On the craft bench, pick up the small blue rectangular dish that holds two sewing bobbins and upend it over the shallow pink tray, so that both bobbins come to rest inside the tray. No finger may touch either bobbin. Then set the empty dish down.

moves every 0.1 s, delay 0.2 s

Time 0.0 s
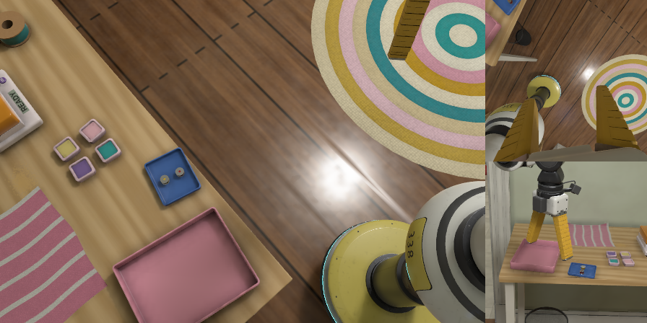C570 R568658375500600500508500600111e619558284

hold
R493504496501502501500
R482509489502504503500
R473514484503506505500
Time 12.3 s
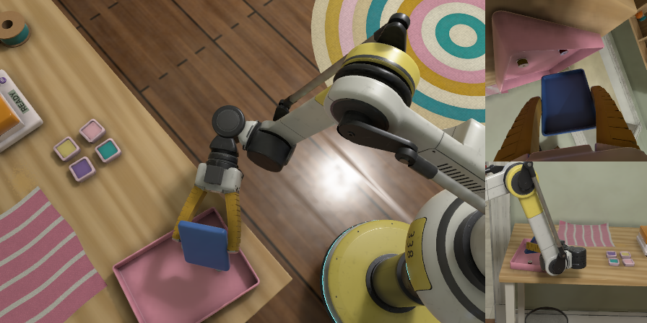C570 R480715284483524404596484479096e544618319

R497495505517495504500
R496495507517496504500
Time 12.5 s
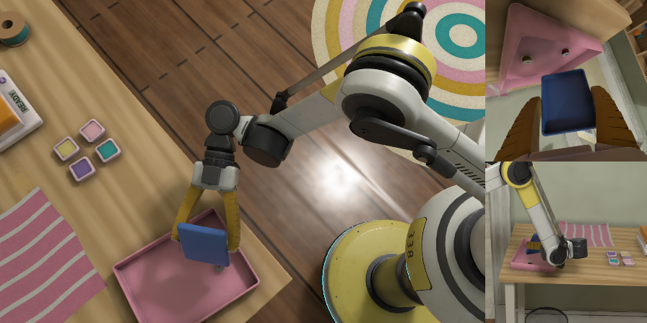C570 R480714285486536408597489481096e546611316

R496495509517496503500
R495496510518495503500
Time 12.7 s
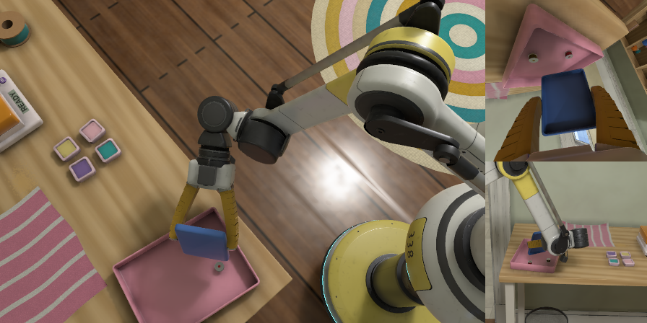C570 R479713286488547413598494483096e548606313

R494496511518495504500
R492496514518496504500
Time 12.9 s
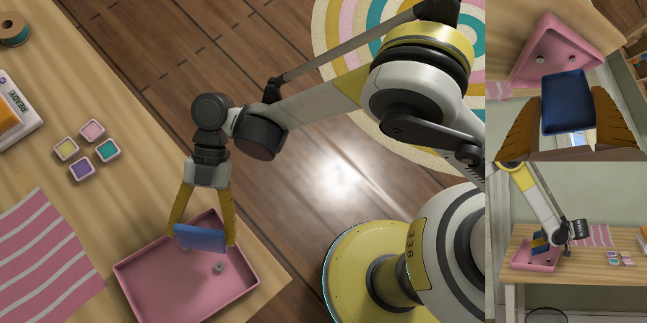C570 R478712288490558419599498486096e550600311

R492496516518496504500
R491497517518495503500
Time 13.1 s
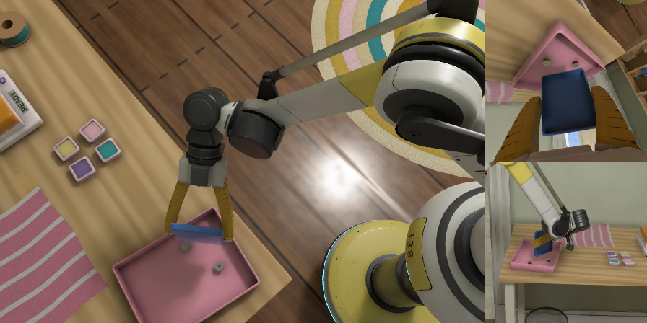C570 R477711291491568427600503490096e552596308

R490498518518495503500
R489500520518495504500
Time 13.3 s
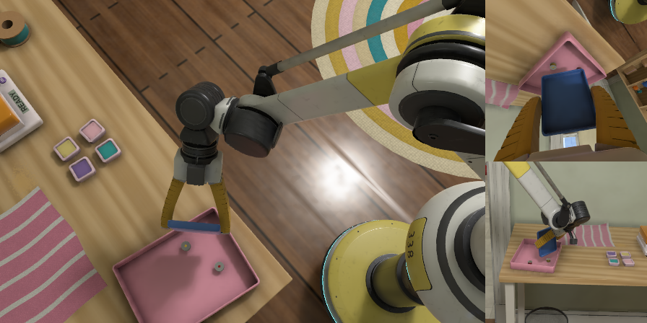C570 R475711294492575434600505493096e553594307

R489501521518496504500
R489501522518496504500
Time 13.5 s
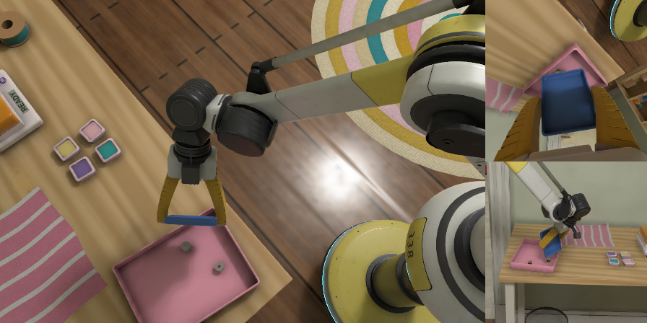C570 R473710299493585447600509500096e555591303

R489502523518495504500
R488503523518495504500
